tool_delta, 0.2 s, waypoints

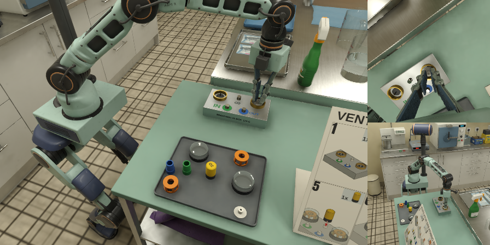R 239 517 660, 1 100 0, 78 0 -63, 13. Base. Camera 1452, -2 69 72, 100 3 0

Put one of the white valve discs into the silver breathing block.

R500500500500500500513 B500500500
